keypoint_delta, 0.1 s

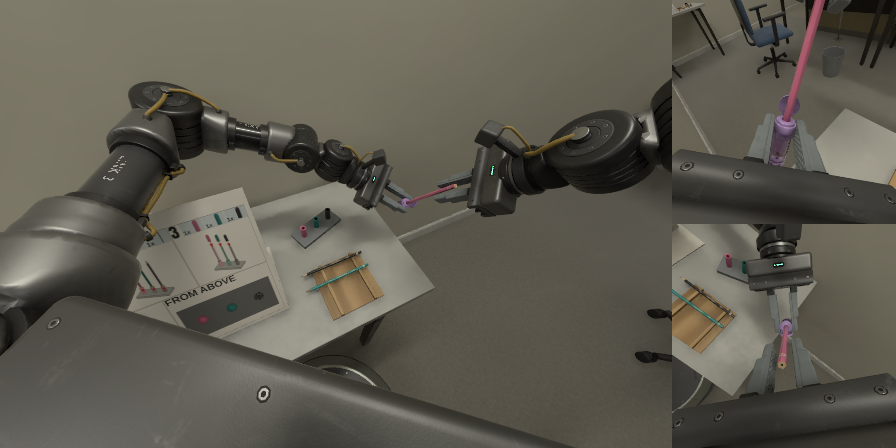R 216 311 329, -42 76 50, 30 -41 86, 20. L 173 412 393, 87 45 -22, -40 36 -84, 23. Base. Head 14 52. Camera 550, 0 78 62, 100 0 0

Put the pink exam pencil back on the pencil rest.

R534523498448459500448459500 L501500500509492519491509480 B500500500
